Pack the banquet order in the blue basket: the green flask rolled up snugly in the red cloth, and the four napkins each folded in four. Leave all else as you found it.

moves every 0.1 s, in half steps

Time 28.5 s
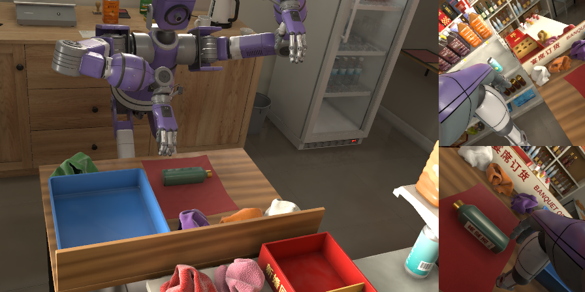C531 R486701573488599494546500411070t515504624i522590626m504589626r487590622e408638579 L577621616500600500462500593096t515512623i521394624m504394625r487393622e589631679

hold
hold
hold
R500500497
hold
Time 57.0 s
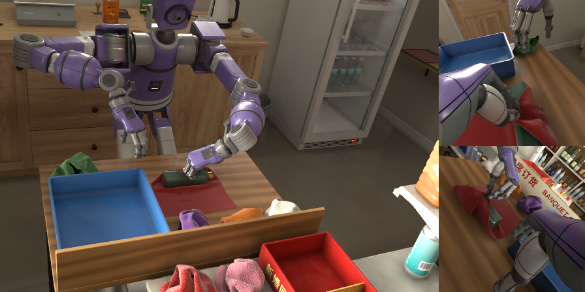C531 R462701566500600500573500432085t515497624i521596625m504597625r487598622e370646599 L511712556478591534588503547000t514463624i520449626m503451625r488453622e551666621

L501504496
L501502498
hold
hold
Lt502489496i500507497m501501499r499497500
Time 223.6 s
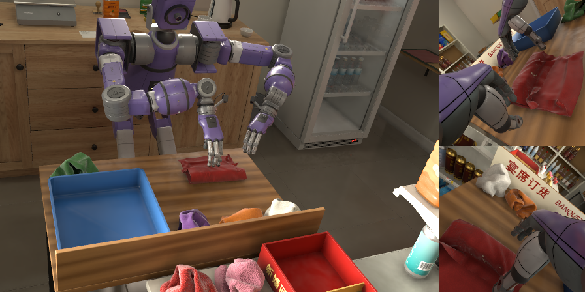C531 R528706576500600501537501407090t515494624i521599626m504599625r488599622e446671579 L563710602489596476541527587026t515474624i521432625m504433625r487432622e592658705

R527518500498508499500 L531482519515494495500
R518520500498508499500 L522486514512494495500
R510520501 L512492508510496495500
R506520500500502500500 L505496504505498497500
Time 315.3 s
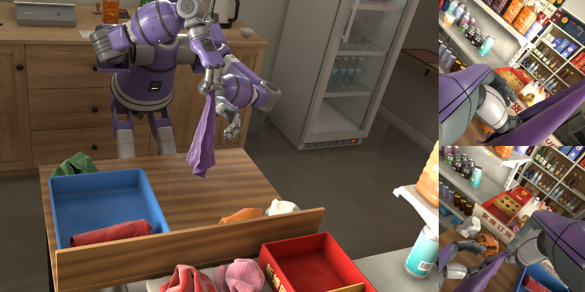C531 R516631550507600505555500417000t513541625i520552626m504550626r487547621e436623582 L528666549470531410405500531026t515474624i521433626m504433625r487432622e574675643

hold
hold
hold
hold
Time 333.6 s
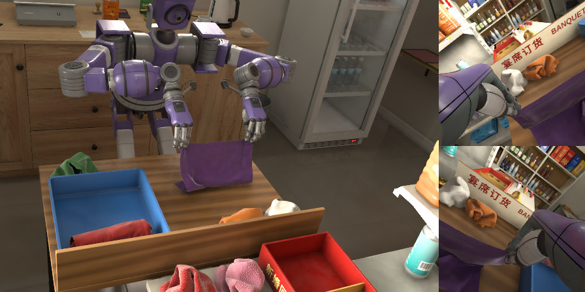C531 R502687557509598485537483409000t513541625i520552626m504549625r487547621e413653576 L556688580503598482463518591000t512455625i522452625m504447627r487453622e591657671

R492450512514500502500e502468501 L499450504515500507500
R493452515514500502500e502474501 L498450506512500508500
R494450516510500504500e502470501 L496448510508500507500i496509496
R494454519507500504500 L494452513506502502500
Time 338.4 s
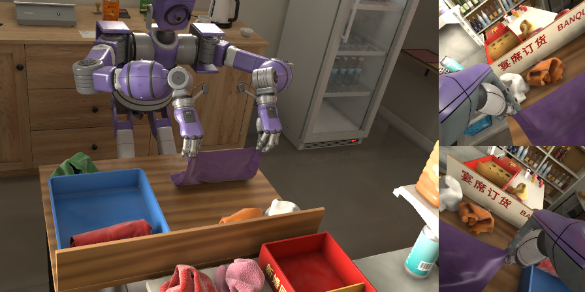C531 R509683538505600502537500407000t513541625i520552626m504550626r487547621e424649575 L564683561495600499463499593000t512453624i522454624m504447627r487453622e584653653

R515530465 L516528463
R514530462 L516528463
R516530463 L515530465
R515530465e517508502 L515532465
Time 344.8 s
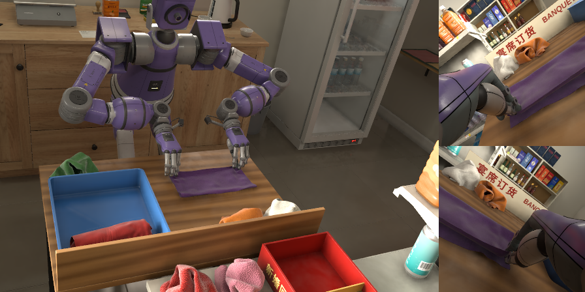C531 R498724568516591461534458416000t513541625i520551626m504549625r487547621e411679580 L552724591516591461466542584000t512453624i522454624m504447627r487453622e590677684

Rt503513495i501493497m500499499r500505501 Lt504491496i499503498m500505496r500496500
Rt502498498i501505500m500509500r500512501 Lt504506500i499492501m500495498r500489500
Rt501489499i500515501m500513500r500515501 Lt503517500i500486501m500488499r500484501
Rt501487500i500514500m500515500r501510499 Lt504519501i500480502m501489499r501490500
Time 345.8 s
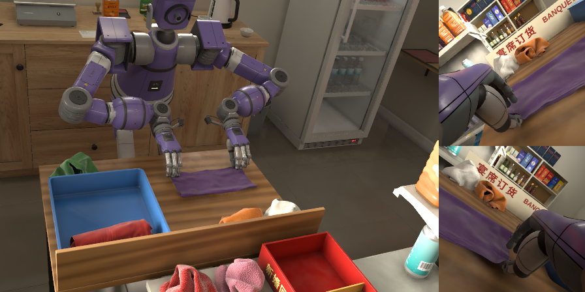C531 R498724568516591461534458416022t515528624i521565625m504566625r487565621e411679580 L552724591516591461466542584023t515472624i521434625m504435626r487435621e590677684

hold
R493494508 L498494509
R488488514 L497488516
R488482514502498501500e493486496 L498482517502502501500
R493480508503494503500e487478494 L502480513504504501500
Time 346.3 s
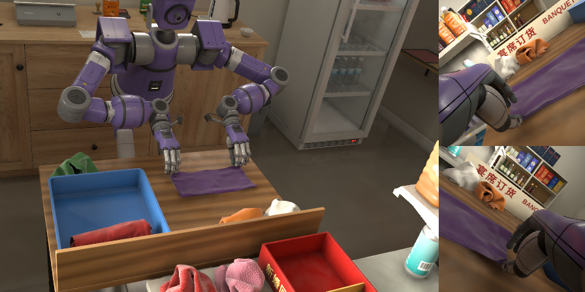C531 R496722570516591461535458416022t515528624i521565625m504566625r487565621e410678580 L552722594515591461467542585023t515472624i521434625m504435626r487435621e590675686

R499478502508484507500e476468495 L509478508510512501500
R500476497512476508500e467460498 L512476505514518502500
R500474497515472510500 L515472505516522503500
R501472498515472510500 L517468504517524504500
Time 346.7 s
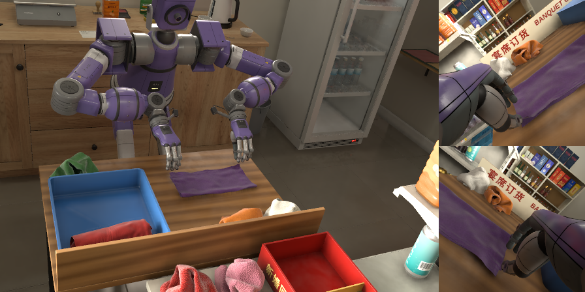C531 R496717570516594470549466419022t515528624i521565625m504566625r487565621e404670579 L554717595510594468476534591023t515472624i521434625m504435626r487435621e592669690

R504470498515472510500 L520466504517524504500
R507468495515472510500 L522464506517522504500
R510466495515470510500 L522462506517522504500
R510464495515472507500 L522460506515522505500
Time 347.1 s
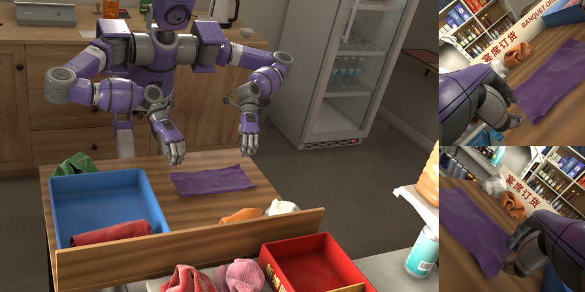C531 R497711570513598483566478428022t515528624i521565625m504566625r487566621e400662580 L558710597503598478491522597022t515472624i521434625m504435626r487435621e593661696

R507476498510482504500 L515474505510514504500
Re497482500
hold
hold
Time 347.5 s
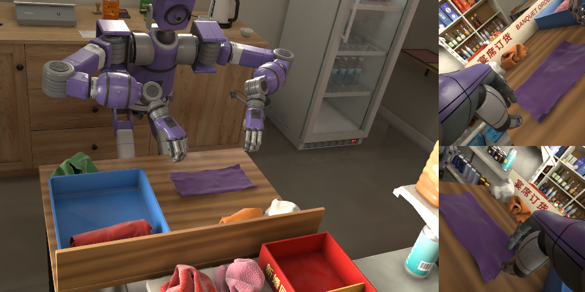C531 R498708570513598488572483433022t515528624i521565625m504566625r487566621e399657580 L559706597501598483496517598022t515472624i521434625m504435626r487435621e593659697

hold
L500500500
R510500498500492503500t500494500i500506500m500505500r500506500
R530502496500478506500t500489500i500512500m500511500r500512500
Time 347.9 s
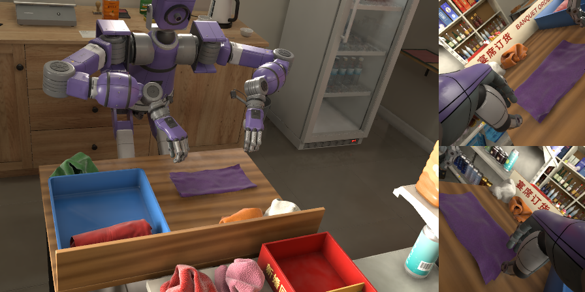C531 R499708570512599489575483436028t515525624i521568625m504569625r487569621e399657580 L559706597501598483496517598022t515472624i521434625m504435626r487435621e593659697

R546502495503466508500t500490500
R551504496503460508500
R551506496503460508500
R547510498503460508500
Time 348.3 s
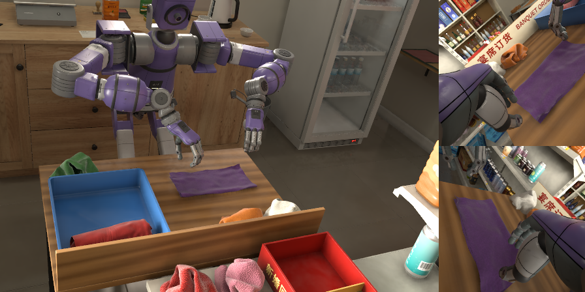C531 R509709569508599494590490458044t515517624i521577625m504577625r487577621e407655577 L559706597501598483496517598022t515472624i521434625m504435626r487435621e593659697

R547510498503460508500
R545510497502460507500
R544512498502460507500
R540516500503460508500
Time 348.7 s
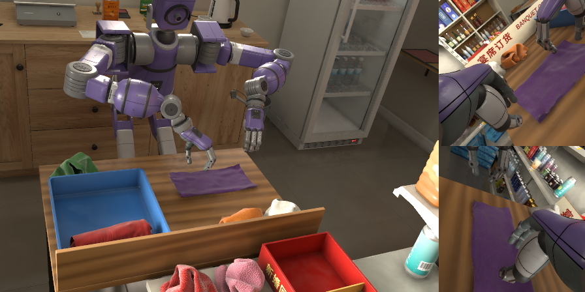C531 R518711569504600498599496485045t515517624i521577625m504577625r487577621e417653575 L559706597501598483496517598022t515472624i521434625m504435626r487435621e593659697

R538518502503460508500e556508496
R537518500503460505500e551516499
R537522500500460503500
R536530502500460500500
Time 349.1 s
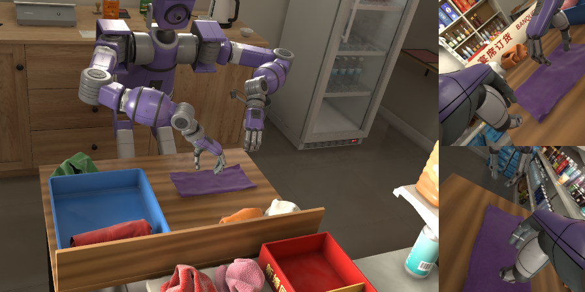C531 R526716569500600500599500513045t515517624i521577625m504577625r487577621e428657575 L559706597501598483496517598022t515472624i521434625m504435626r487435621e593659697

R531538503500460500500
R530542502500460500500
R523536501500468500500
R511520502498482499500
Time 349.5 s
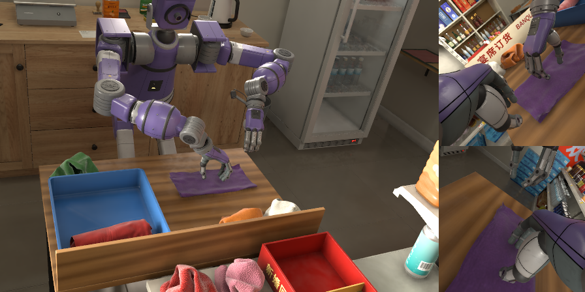C531 R531723570500600501593500537045t515517624i521577625m504577625r487577621e439666577 L560707597501599483496517598022t515472624i521434625m504435626r487435621e593659697

hold
hold
hold
hold
R501506498
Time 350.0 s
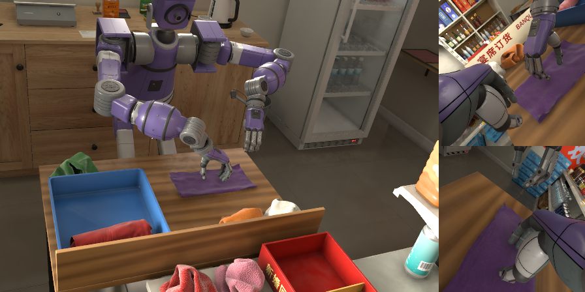C531 R531723570501600500593499537045t515517624i521577625m504577625r487577621e439666577 L559706597501598483496517598022t515472624i521434625m504435626r487435621e593659697

R500512500
R500514500
R498514499
hold
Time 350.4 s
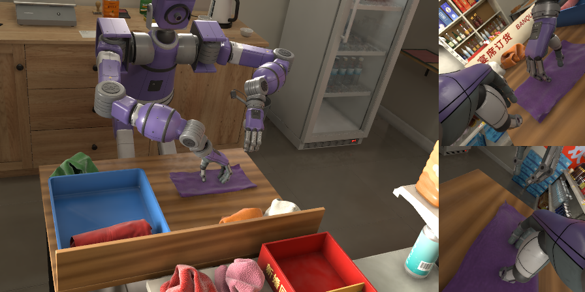C531 R531726569501600500593499537045t515517624i521577625m504577625r487577621e439668577 L559706597501598483496517598022t515472624i521434625m504435626r487435621e593659697

R500504500
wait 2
Rt500503500i500498500m500497500r500497500
Rt500505500i500495500m500495500r500495500
hold
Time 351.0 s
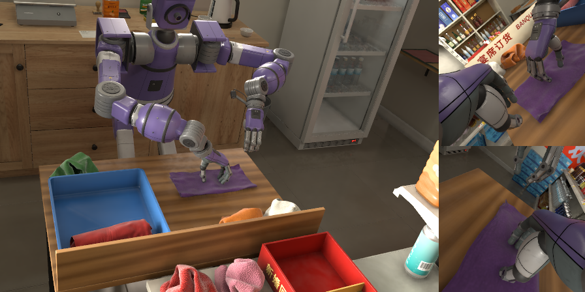C531 R531726569500600500593500537041t515518624i521575625m504574625r487575621e439668577 L559706597501598483496517598022t515472624i521434625m504435626r487435621e593659697

Rt500505500i500496500m500495500r500495500
Rt500505500i500496500m500495500r500495500
Ri500496500m500495500r500495500
Rt500505500i500496500m500495500r500495500
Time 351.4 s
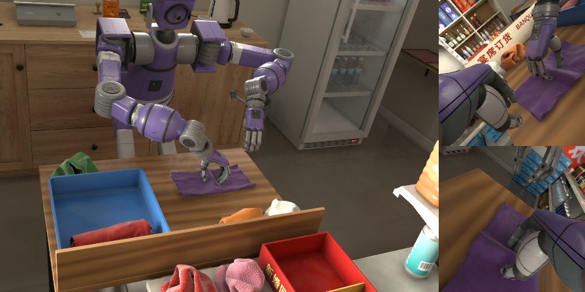C531 R531726569500600500593500537031t515522625i521570625m504568625r487569621e439668577 L559706597501598483496517598022t515472624i521434625m504435626r487435621e593659697

Rt500505500i500496500m500495500r500495500
Rt500506500i500496500m500495500r500495500
Rt500506500i500496500m500495500r500495500
Rt501506500i500495500m500495500r500495500
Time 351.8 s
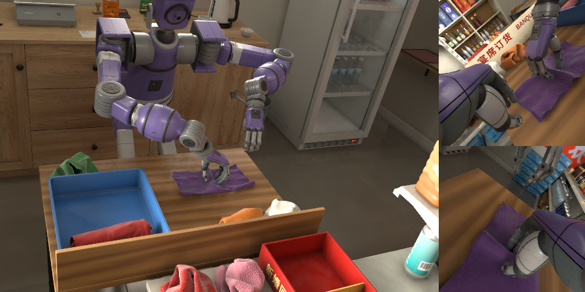C531 R531726569500600500593500537021t514527625i521565625m504562625r487562621e439668577 L559706597501598483496517598022t515472624i521434625m504435626r487435621e593659697

Rt501506500i500495500m500495500r500495500
Rt501507500i500495500m500495500r500495500
Rt500507499i500495500m500495500r500495500
Rt500507499i500495500m500495500r500495500
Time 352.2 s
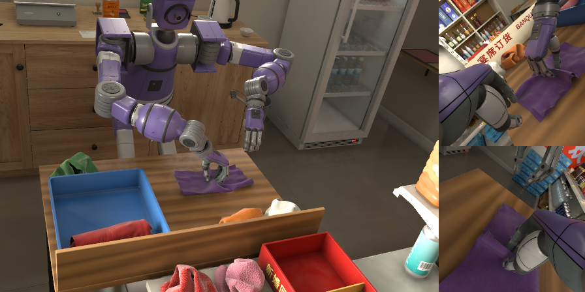C531 R531726569500600500593500537008t515533625i521559625m504556626r487556622e439668577 L559706597501598483496517598022t515472624i521434625m504435626r487435621e593659697

Rt500506500i500495500m500495500r500495500
Rt500505500i500495500m500495500r500495500
Rt500505500i500494500m500494500r500495500
Rt500508499i500494499r500496500
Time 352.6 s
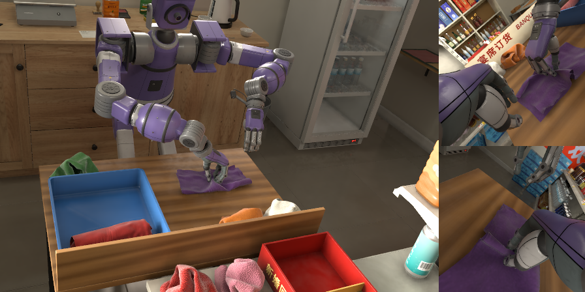C531 R531726569501600500593499537000t515537625i521553626m504551626r487550622e439668577 L559706597501598483496517598022t515472624i521434625m504435626r487435621e593659697

Rt500505499i500493498
Rt501512497i499494498m500496498
Rt502518494i499490497m501494497
Rt502524491i498488495m501493496
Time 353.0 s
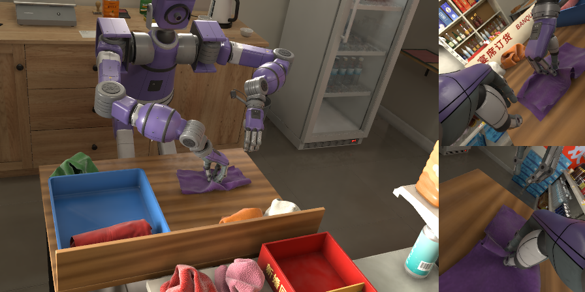C531 R531726569501600500593499537000t515537626i522552626m504550627r487547622e439668577 L559706597501598483496517598022t515472624i521434625m504435626r487435621e593659697

Ri498487495m501492496
hold
hold
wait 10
R498494499
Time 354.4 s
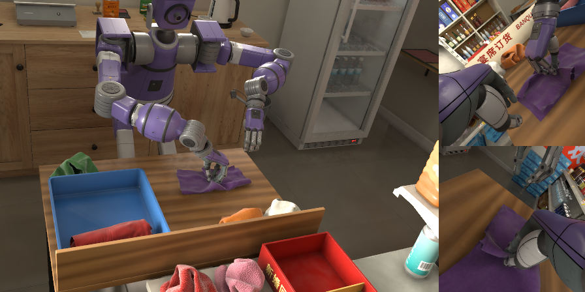C531 R531725569501600500593499537000t514536626i520551626m504550627r487547622e439668577 L559706597501598483496517598022t515472624i521434625m504435626r487435621e593659697

R498484499500500503500
R500476500
R502472501500500500500e498480496
R500472500e495480496
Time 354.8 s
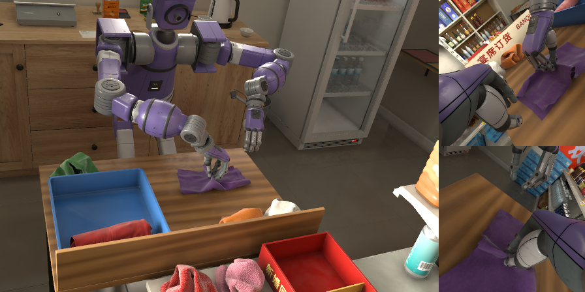C531 R531721569500600500593500537000t514536626i520551626m504550627r487547622e439665577 L559707597501598483496517598022t515472624i521434625m504435626r487435621e593659697

R500472500e497482497
R500472500
R500474500
R500474500
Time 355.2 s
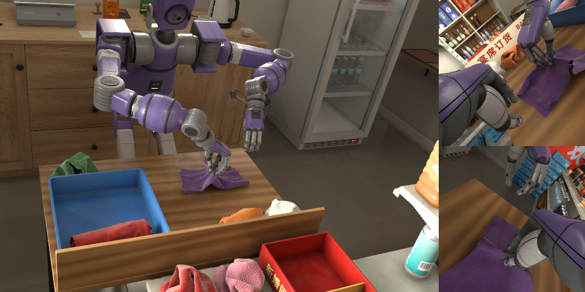C531 R531715569500600500593500537000t514536626i520550626m504550627r487547622e439662576 L559706597501598483496517598022t515472624i521434625m504435626r487435621e593659697

R500476500
R500486500
R500494500
hold
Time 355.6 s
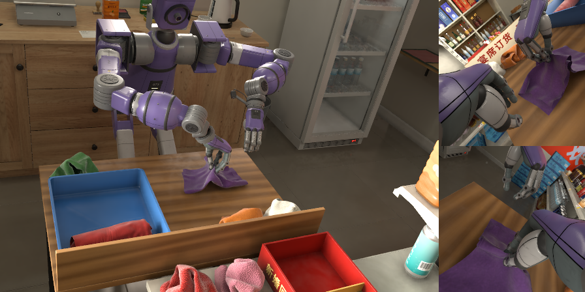C531 R531712569500600500593500537000t514536626i520550626m504550627r487547622e439660576 L559706597501598483496517598022t515472624i521434625m504435626r487435621e593659697

hold
hold
R500488500
R500474500
R500466500
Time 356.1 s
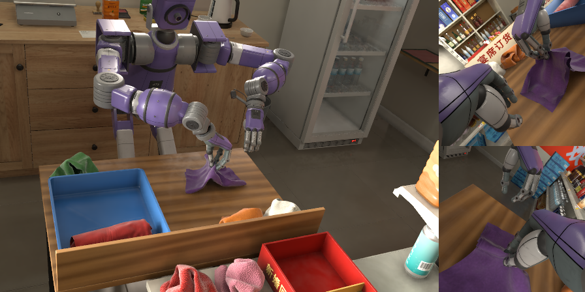C531 R531709569500600500593500537000t514536626i520550626m504550627r487547622e439659576 L559706597501598483496517598022t515472624i521434625m504435626r487435621e593659697

R500468500
R500468500
R500468500e497478500
R500468500e500476500
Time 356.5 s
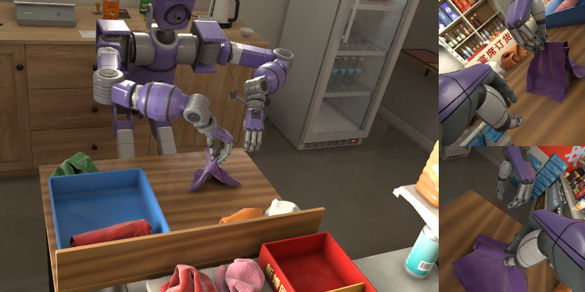C531 R531702569500600500593500537000t514536626i520550626m504550627r487547622e438655576 L559706597501598483496517598022t515472624i521434625m504435626r487435621e593659697

R500468500
R500468500
R502468501
R502468501
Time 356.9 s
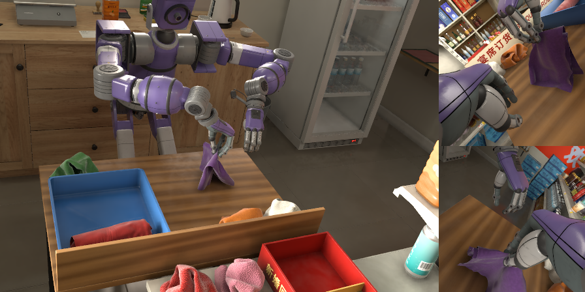C531 R531696569500600500593500537000t514536626i520550626m504550627r487547622e439652576 L559706597501598483496517598022t515472624i521434625m504435626r487435621e593659697

R500470500
R500482500
R500492500
hold
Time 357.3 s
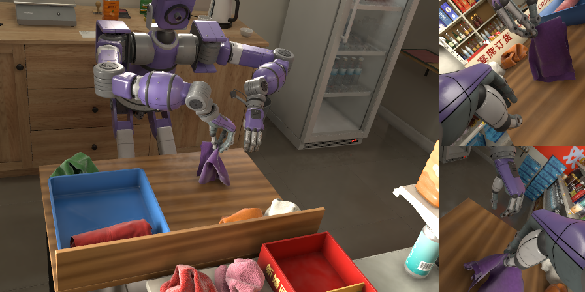C531 R531692569500600500593500537000t514536626i520550626m504550627r487547622e439650576 L559706597501598483496517598022t515472624i521434625m504435626r487435621e593659697

hold
hold
hold
hold
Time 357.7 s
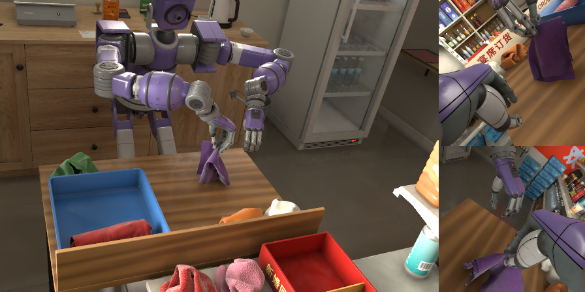C531 R531692569500600500593500537000t514536626i520550626m504550627r487547622e439650576 L559706597501598483496517598022t515472624i521434625m504435626r487435621e593659697

hold
hold
hold
hold
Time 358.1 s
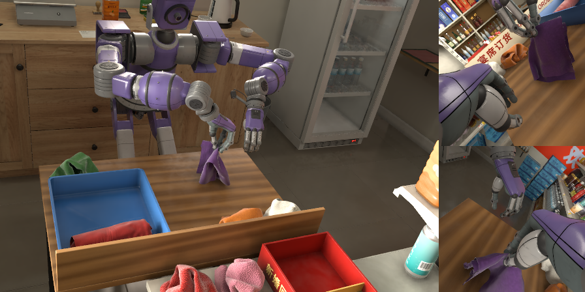C531 R531692569500600500593500537000t514536626i520550626m504550627r487547622e439650576 L559706597501598483496517598022t515472624i521434625m504435626r487435621e593659697

hold
hold
hold
hold
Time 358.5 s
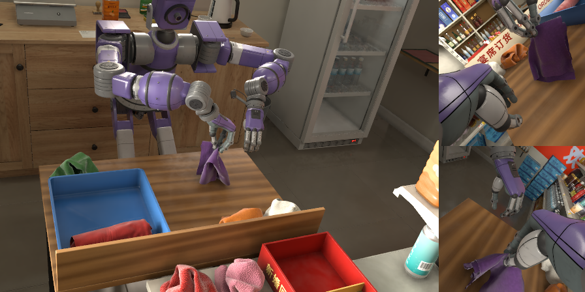C531 R531692569500600500593500537000t514536626i520550626m504550627r487547622e439650576 L559706597501598483496517598022t515472624i521434625m504435626r487435621e593659697

hold
hold
hold
hold
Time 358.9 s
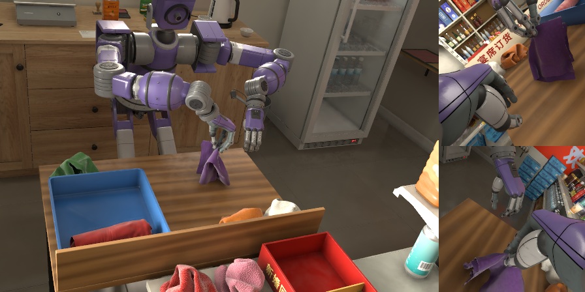C531 R531692569500600500593500537000t514536626i520550626m504550627r487547622e439650576 L559706597501598483496517598022t515472624i521434625m504435626r487435621e593659697

L479482506501512490500t500505500i500495500m500495500r500494500
L458464511500522482500t500509500i500491500m500491500r500491500
L447454512500528476500
L448458511500528476500
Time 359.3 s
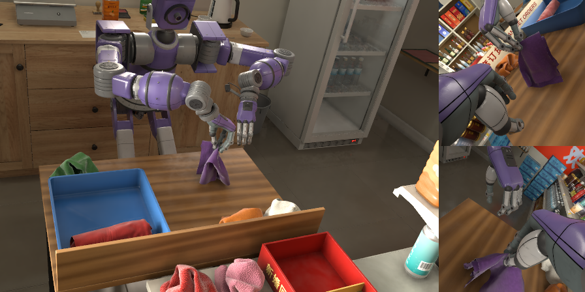C531 R531692569500600500593500537000t514536626i520550626m504550627r487547622e439650576 L552699599511598482513517598039t515480624i521426626m504426626r487426621e593658695

L451462508500528476500e500484466
L452466503500528476500
L452468501500528476500
L452474498501528477500
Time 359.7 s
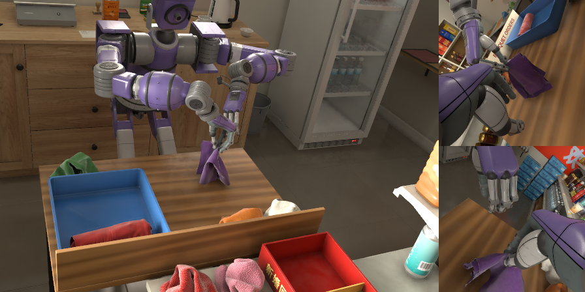C531 R531692569500600500593500537000t514536626i520550626m504550627r487547622e439650576 L542692600523595478535513593040t515481624i521425626m504426626r487426621e593656687

L453478493500528476500
L454482492500528476500
L454488489500528479500
L453494483497526482500
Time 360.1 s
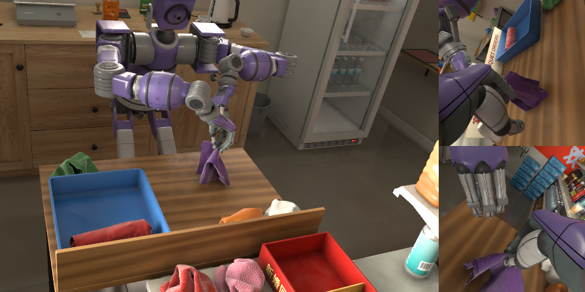C531 R531692569500600500593500537000t514536626i520550626m504550627r487547622e439650576 L534689598533591473552507585040t515481624i521425626m504426626r487426621e592654676

L452498476495522485500
L450498472495520488500e484492439
L449498467494520489500
L449496464494520489500
